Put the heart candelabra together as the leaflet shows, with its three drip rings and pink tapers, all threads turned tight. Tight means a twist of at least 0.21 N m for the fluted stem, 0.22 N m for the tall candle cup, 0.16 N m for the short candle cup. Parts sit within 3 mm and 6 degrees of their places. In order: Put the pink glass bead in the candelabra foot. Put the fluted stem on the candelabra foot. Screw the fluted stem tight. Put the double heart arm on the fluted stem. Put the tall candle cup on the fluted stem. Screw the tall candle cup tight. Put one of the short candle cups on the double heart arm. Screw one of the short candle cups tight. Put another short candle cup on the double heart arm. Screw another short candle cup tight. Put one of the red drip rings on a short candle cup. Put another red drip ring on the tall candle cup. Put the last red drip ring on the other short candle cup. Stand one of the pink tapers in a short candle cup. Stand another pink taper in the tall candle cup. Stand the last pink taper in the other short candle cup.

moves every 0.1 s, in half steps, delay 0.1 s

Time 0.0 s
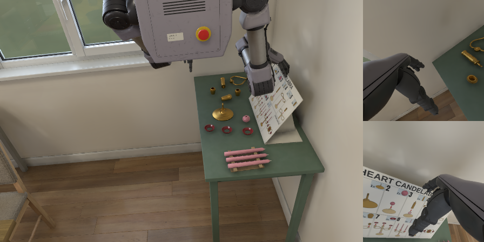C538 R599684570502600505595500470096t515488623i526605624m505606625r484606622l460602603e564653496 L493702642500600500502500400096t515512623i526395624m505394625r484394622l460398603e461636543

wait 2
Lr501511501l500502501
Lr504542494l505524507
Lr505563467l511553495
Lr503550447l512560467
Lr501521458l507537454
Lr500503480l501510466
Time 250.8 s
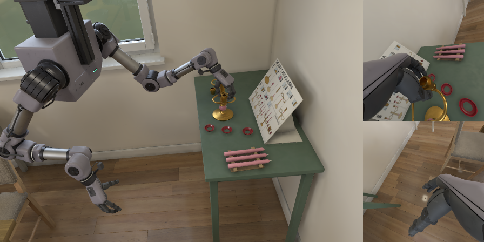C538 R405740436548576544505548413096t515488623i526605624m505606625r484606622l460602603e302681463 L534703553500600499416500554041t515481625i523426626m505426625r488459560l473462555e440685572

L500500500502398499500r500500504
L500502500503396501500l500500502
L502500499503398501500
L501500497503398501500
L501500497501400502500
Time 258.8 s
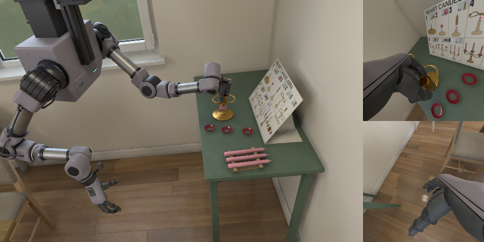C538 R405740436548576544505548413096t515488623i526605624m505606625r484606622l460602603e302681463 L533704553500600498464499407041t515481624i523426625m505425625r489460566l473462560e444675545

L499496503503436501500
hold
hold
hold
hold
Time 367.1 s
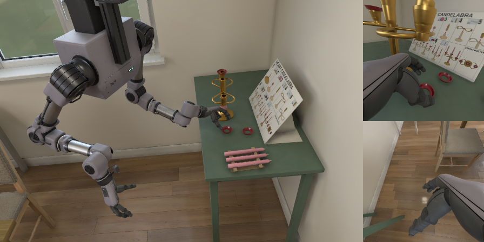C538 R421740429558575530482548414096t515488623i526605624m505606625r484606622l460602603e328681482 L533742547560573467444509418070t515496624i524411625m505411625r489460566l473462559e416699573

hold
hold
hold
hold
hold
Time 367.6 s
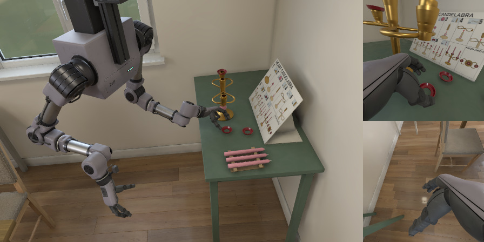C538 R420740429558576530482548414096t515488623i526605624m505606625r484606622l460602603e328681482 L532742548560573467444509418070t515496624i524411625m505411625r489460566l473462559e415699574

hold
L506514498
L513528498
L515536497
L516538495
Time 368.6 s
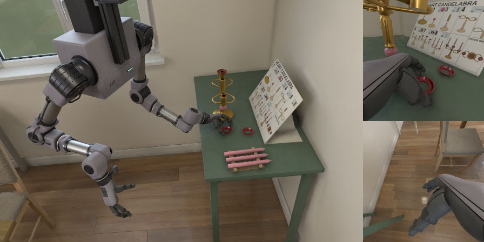C538 R420740429558576530482548414096t515488623i526605624m505606625r484606622l460602603e328681482 L536753546560573467444509418070t515496624i524411625m505411625r489460566l473462559e422701573

hold
Lt500499500i500502500m500502500
Lt500495500i499506500m500505500
Lt500492500i499509500m500508500
Lt499489500i499506500
Lt499496500i500505500m500505500
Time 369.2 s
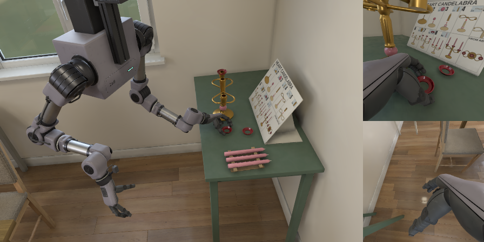C538 R420740429558576530482548414096t515488623i526605624m505606625r484606622l460602603e328681482 L536753546560573467444509418058t516490625i524418625m505417625r489460566l473462559e422701573

Lt499497500i500504500m500505500
Lt500498500i500501500m500502500
Lt500493499i500502500m500503499r500500497l500500498
L500498500t500492499i500502500m500503499
L499482498499498498500t500491499i500504500m500506499r500500497l500500497
L501464494i500504500m500508499r500500497
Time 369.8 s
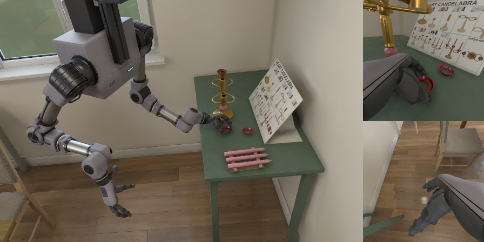C538 R420740429558576530482548414096t515488623i526605624m505606625r484606622l460602603e328681482 L536752546560573467444509418051t515486624i523423625m505417625r489460563l473462557e422701573

L509446489498500497500m500509499l500500498
L520432480496502493500i500502500r500500497l500500498
L537424469491502487500r500499497l500500498
L550422460487504484500
L557420455486504483500r500499498l500499498
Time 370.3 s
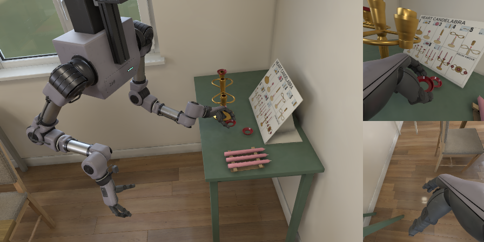C538 R420740429558576530482548414096t515488623i526605624m505606625r484606622l460602603e328681482 L542736541565566463444509418048t515486624i523427625m505418626r488459559l473462554e422701570

L558418454487504480500
L557418455488502482500m500507499r500499499
L558416457486504483500l500499499
L552412459486504483500i500499500
L543416464489504483500
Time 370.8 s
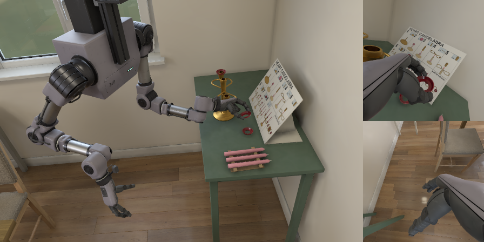C538 R420740429558576530482548414096t515488623i526605624m505606625r484606622l460602603e328681482 L558713528574549453443508418048t515486624i523427625m505418626r488458557l472461552e433703561

L539410465488504482500t500494500m500507499
L538408467487504480500t500493500
L537408469487504480500
L535408470488504482500
L532404469486504483500
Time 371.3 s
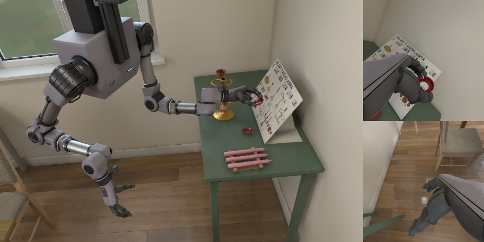C538 R420740429558576530482548414096t515488623i526605624m505606625r484606622l460602603e328681482 L568688519579530446442509419049t515486625i523426625m505418626r488458557l472461552e444702554

L531402470485504481500
L525400476487504480500
L518402481490504481500
L515400483487504480500
L515396483487504480500
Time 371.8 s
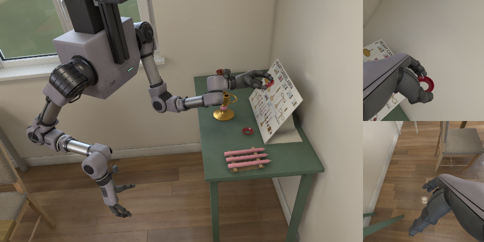C538 R420740429558576530482548414096t515488623i526605624m505606625r484606622l460602603e328681482 L575661512580509441440510421049t515486625i523426625m505418626r488458557l472461552e455699545

L513394484487504480500
L510398486490502481500
L503396491488502479500
L498392494487504480500
L497394495487504480500
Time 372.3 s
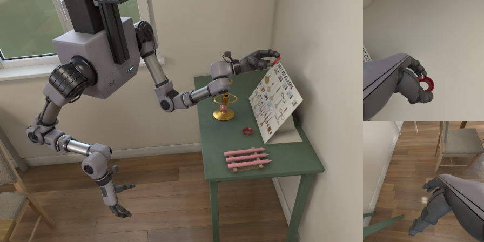C538 R420740429558576530482548414096t515488623i526605624m505606625r484606622l460602603e328681482 L578632509578487439440512421049t515486625i523426625m505418626r488458557l472461552e466693538

L495398496488504479500
L491396501488502479500
L489402505488502482500
L491438504492502488500
L497478502
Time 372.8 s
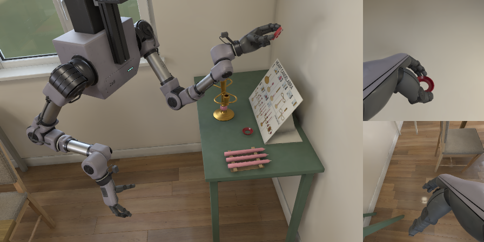C538 R420740429558575530482548414096t515488623i526605624m505606625r484606622l460602603e328681482 L576604509572468439440515421049t515486625i523426625m505418626r488458557l472461552e476686531

hold
hold
L493460504494500492500
L485418510492502484500
L481398518490502481500
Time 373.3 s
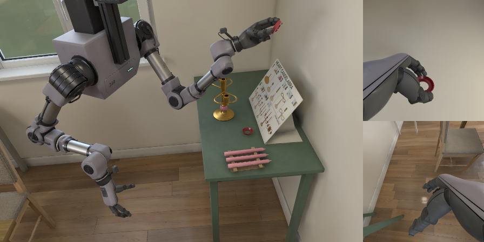C538 R420740429558576530482548414096t515488623i526605624m505606625r484606622l460602603e328681482 L574597509570463440440515421049t515486625i523426625m505418626r488458557l472461552e478684530

L478402524488500482500
L479422538491496487500
L489450548494492494500
L503498555500488507500
L516542557507484517500
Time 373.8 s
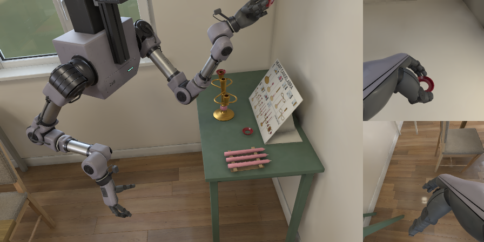C538 R420740429558575530482548414096t515488623i526605624m505606625r484606622l460602603e328681482 L570577519568451445445516418049t515486625i523426625m505418626r488458557l472461552e487677529

L519572550510484522500
L519582547510482527500
L514586546512480528500
L507590551513480527500
L498584554513480527500
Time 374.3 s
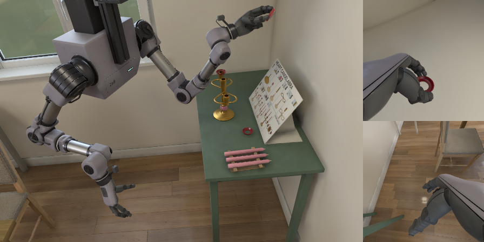C538 R420740429558575531482548414096t515488623i526605624m505606625r484606622l460602603e328681482 L575599533585474454455513411049t515486625i523426625m505418626r488458557l472461552e486685542

L490576557512478526500
L480574561510476527500
L471568562508476526500
L466566561506478527500
L464564558506480527500
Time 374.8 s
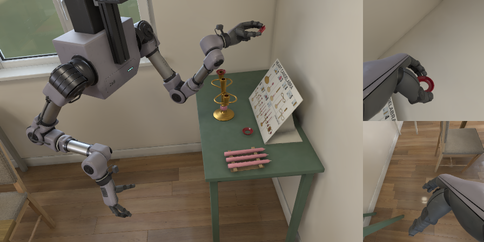C538 R420740429558576531482548414096t515488623i526605624m505606625r484606622l460602603e328681482 L570620550596499471471512405049t515486625i523426625m505418626r488458557l472461552e478693554

L463570553503482527500
L463580549502484528500
L464586543501486531500
L468586538501488531500
L467590536502490532500
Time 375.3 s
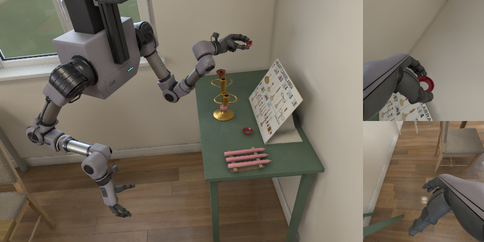C538 R420740429558576531482548414096t515488623i526605624m505606625r484606622l460602603e328681482 L560641563596524484482508402049t515486625i523426625m505418626r488458557l472461552e468698565

L464592536502490532500
L463590534504492531500
L463586534505492530500
L459586536504492531500
L455584537504492531500
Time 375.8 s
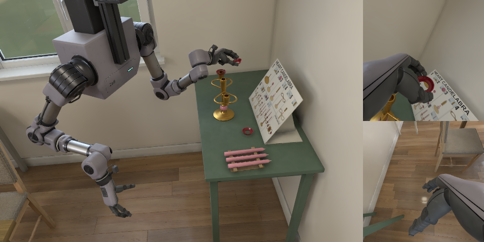C538 R420740429558576531482548414096t515488623i526605624m505606625r484606622l460602603e328681482 L549667573586551493488507401049t515486625i523426625m505418626r488458557l472461552e455701578

L450578538505492530500
L450572538507490529500
L459558529507492524500
L468546524503494519500
L482524512
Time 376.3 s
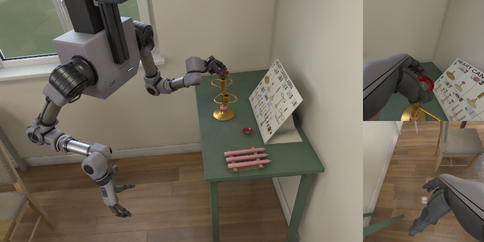C538 R420740429558576531482548414096t515488623i526605624m505606625r484606622l460602603e328681482 L537686583571570502493509401049t515486625i523426625m505418626r488458557l472461552e442700589

L495508503501500504500
L502500499501500502500
hold
hold
L502504499
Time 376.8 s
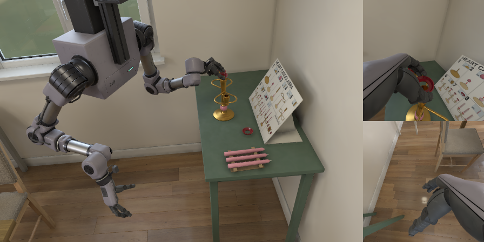C538 R420740429558576530482548414096t515488623i526605624m505606625r484606622l460602603e328681482 L535688584569572502494509401049t515486625i523426625m505418626r488458557l472461552e441700591

L505508497501500502500
L505510497504500502500
L505510497
L505510497
L504510499
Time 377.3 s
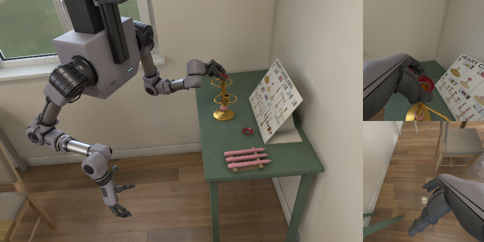C538 R420740429558576530482548414096t515488623i526605624m505606625r484606622l460602603e328681482 L536691583568573504494511401049t515486625i523426625m505418626r488458557l472461552e441700590

L503510501
L500510500
L499510498
L500508500
hold
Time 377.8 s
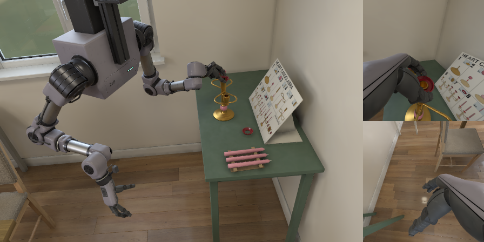C538 R420740429558576530482548414096t515488623i526605624m505606625r484606622l460602603e328681482 L537693583568573504494511401049t515486625i523426625m505418626r488458557l472461552e439700589

hold
hold
Lt501494499m500506499
Lt500497500m500502500
Lt500501500m500499500
